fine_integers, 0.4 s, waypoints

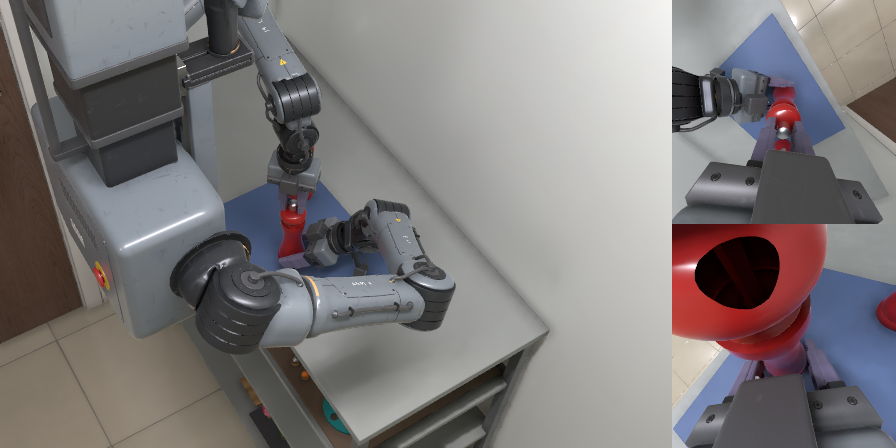R 345 97 30, -49 59 -64, 77 64 0, 58. L 345 98 186, 0 0 -100, -69 73 0, 25. Base. Camera -275 -870 1566, 38 50 -78, 84 -54 6
34472,9676,2994,-9757,-20952,-4613,5846,34451,9756,18584,11608,-29172,19,2472,0,0,0

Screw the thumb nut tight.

34465,9678,2993,-9758,-20948,-4615,4254,34443,9709,18607,23842,-20461,-37,2472,-1,-5,0
